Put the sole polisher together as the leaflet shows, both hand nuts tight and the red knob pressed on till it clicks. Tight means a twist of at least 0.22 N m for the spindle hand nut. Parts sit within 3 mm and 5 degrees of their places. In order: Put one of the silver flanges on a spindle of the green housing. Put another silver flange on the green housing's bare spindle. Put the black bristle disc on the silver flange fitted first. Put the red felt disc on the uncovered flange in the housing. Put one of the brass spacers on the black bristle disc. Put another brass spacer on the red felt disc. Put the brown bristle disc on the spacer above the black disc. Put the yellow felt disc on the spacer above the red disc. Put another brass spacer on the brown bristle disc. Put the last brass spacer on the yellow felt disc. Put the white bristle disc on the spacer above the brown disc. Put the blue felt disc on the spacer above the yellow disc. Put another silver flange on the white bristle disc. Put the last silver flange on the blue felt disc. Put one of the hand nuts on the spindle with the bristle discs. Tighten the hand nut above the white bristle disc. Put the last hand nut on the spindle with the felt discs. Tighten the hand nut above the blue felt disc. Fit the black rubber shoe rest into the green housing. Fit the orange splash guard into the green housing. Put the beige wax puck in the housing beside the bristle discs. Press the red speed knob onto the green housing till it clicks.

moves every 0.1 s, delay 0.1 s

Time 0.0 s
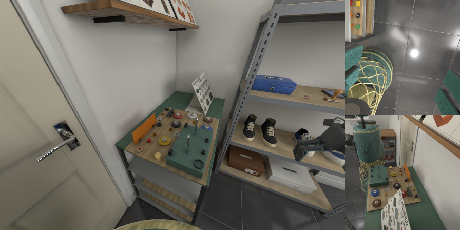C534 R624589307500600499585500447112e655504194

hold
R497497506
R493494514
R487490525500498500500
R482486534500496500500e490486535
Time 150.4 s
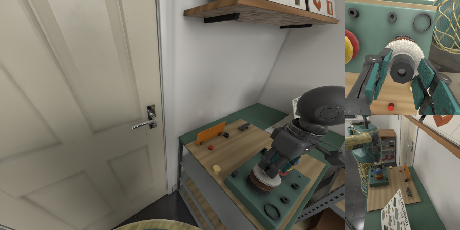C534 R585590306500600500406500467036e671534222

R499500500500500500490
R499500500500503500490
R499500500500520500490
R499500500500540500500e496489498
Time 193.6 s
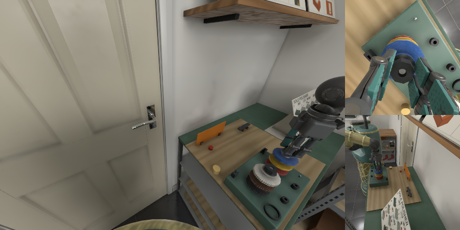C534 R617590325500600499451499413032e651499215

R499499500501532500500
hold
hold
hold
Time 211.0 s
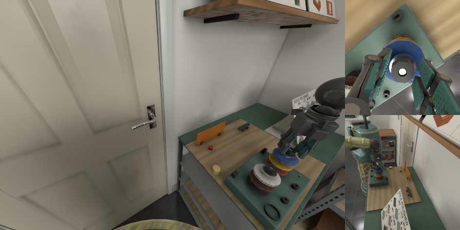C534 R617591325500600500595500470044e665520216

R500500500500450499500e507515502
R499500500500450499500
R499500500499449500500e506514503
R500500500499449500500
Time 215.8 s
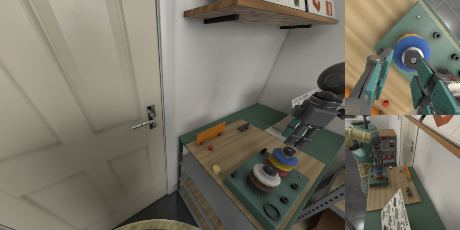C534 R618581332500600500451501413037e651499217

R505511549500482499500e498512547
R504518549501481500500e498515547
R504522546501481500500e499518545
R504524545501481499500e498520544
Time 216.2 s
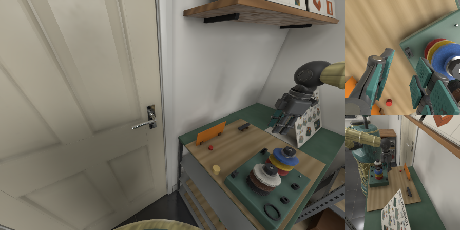C534 R619586353500600499476499403037e649503237

R504526545501481499500e497522543
R504526545501481500500e496524542
R504527544501481500500e495525540
R504529543501481499500e494527540
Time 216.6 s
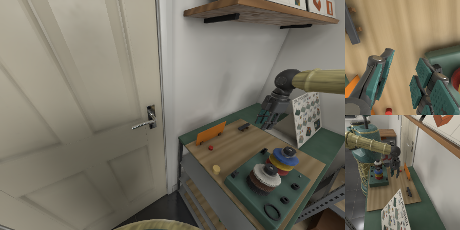C534 R621597373500600499505499400037e648513256

R504530543501481499500e493528539
R503530542501481500500e491529538
R504530541501481500500e490531537
R504531542501481499500e488533537
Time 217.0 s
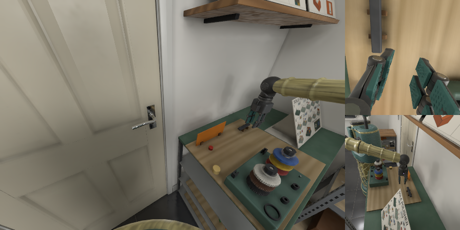C534 R623609392499600499533499406037e644525274

R503529538501485499500
R502525529501491499500
R502516518501496499500
R501507508
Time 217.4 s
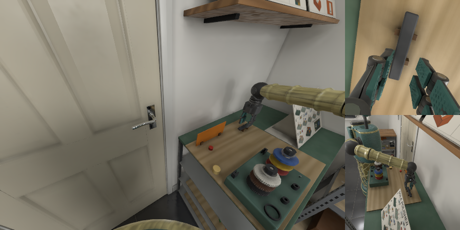C534 R624621406500600499550499413037e638538289

hold
hold
hold
hold
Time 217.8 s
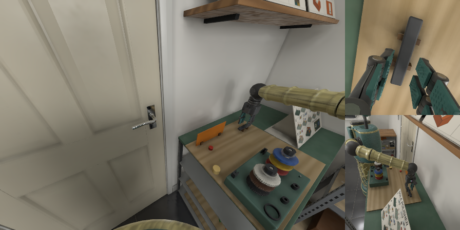C534 R624622407500600500551499414037e637540291

R500506500501499500500
R500513500
R500514500e503509501
R499511500
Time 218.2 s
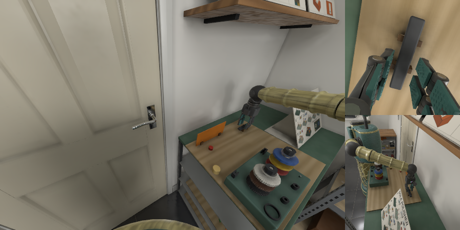C534 R625626408500600500551500414037e638540291

R499507500
R500504500
hold
hold
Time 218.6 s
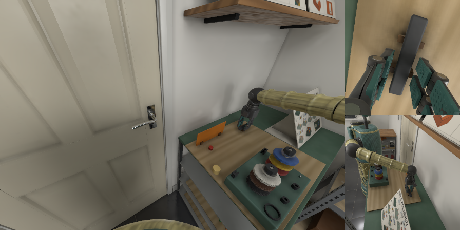C534 R625628407500600500551500414037e638543291

R500499500500500500463
hold
R499500500
hold
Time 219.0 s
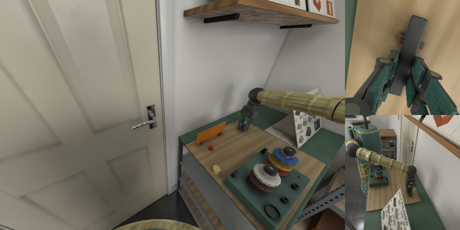C534 R625628408500600500551500414021e638543291

hold
hold
R500487500
R500473498
R498460489e504480486
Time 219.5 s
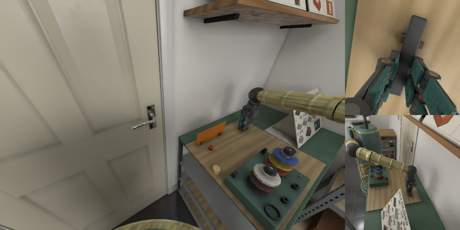C534 R624627407500600500551500414021e638541290

R497455478e509474477
R498457468e513471469
R497462461e515472464
R495468457e516475461
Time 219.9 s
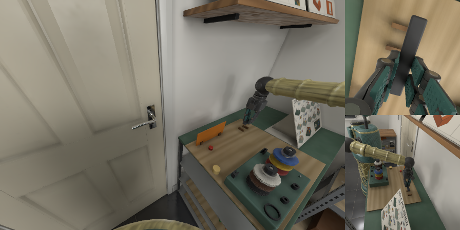C534 R624609399501600501551501414021e642530281

R495470454e516477459
R496473452e515479457
R496475451e514482457
R495478450e514484456
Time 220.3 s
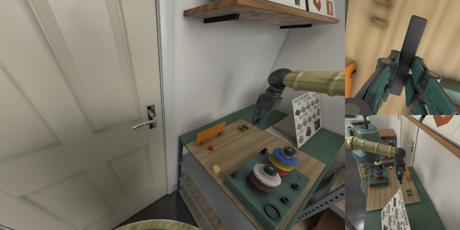C534 R622595379501600501551501414021e649519262

R495479449e513486455
R496481449e512489454
R496482448e511491454
R495484448e511494454
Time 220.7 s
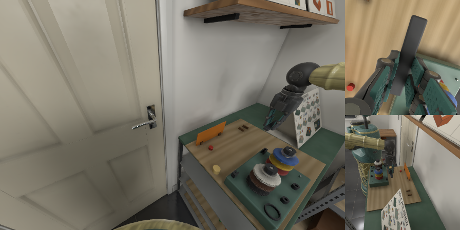C534 R620586357501600501551501414021e655513242

R495485447e510496453
R495486447e509499453
R495488447e508502453
R495490446e508505452
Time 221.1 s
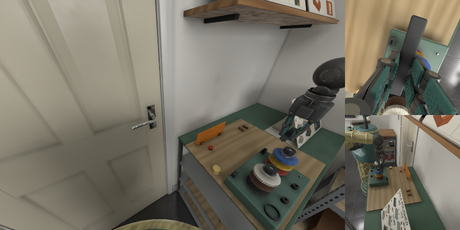C534 R618579334501600502551501414021e659511220

R495492446e508508452
R495495445e507511452
R495500447e507515453
R496508455e506517461
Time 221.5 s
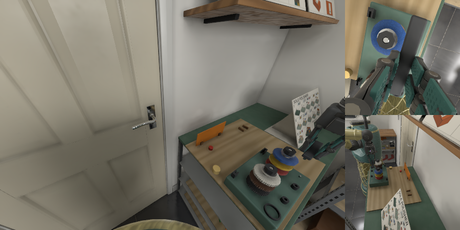C534 R616576310501600501551501414021e663515198

R497518465e506519471
R498531480e507518485
R499542493e508516499
R499550500e509515506
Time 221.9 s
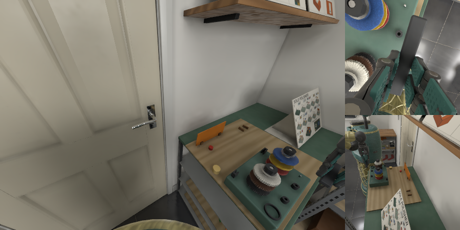C534 R615583295500600501551501414021e666523186

R500551501e509516508
R500541500e507513506
R499530500e505510504
R499515500
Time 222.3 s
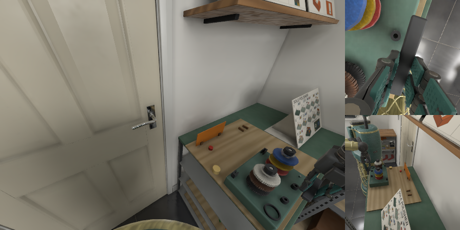C534 R615605294500600500551500414021e669529189

hold
hold
hold
hold
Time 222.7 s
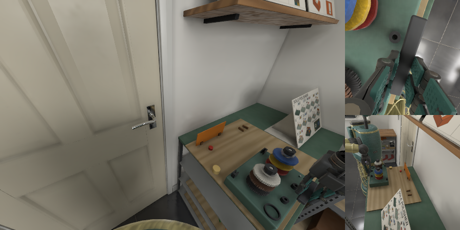C534 R615608294500600500551500414021e670531189

R491500503
R483501505
R481503506
R483504505
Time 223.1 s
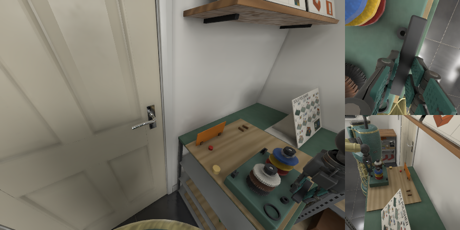C534 R611609296501600500551500414021e669528192

R491505503
R497504502
R500504500
R500505500
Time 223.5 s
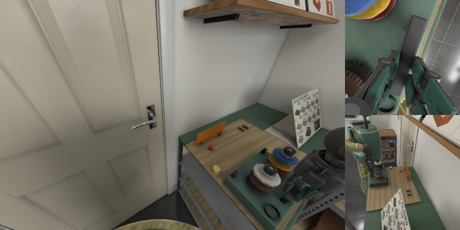C534 R607611297500600500551500414021e668526197

hold
hold
hold
R500504500
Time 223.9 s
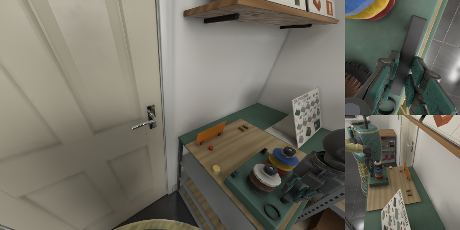C534 R607612297500600500551500414021e669526197

R500507500e503506502
R500506500
R500504500
hold
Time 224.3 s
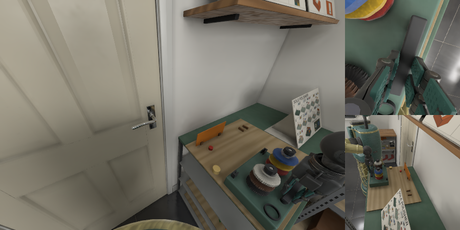C534 R607615297500600500551500414021e669528198

hold
R499502500500500500516
hold
hold
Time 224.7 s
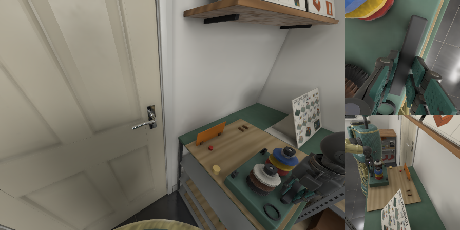C534 R607615297500600501551500414031e670528198

hold
R500493500
R500482500
R499468501
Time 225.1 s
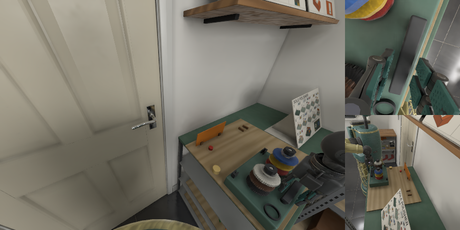C534 R607613297500600501551500414037e669528197

R497456503e492486494
R492452509e491482502
R487455516e487475514
R480461525499500500494e485471526
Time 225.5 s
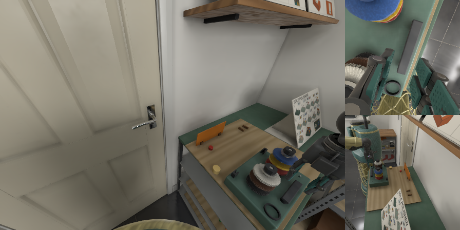C534 R605594300500600501551501414037e666522196

R474471532e483471538
R470481537e482473545
R468491540e481477549
R467498541e480481550
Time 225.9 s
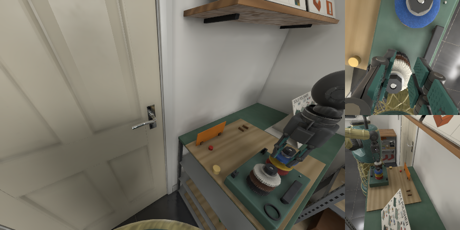C534 R594582314501600500551499414031e659509211

R467502541e480485551
R467506540e480490550
R467510541e479493550
R468512540e478496548
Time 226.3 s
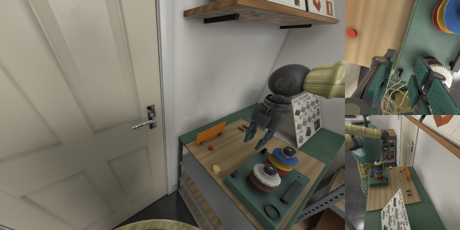C534 R579584332501600499551499414031e649501234

R468514540e477498548
R469516539e477501546
R469517539e476504546
R470519538e476507544
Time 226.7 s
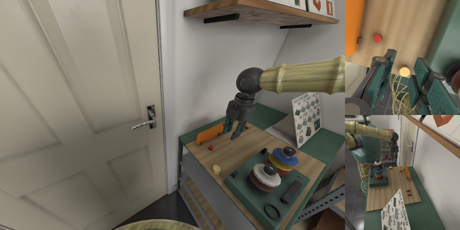C534 R565590349501600499551499414031e638500255

R470520538e475509543
R470521538e475511542
R471522537e474512541
R474521533e477513535
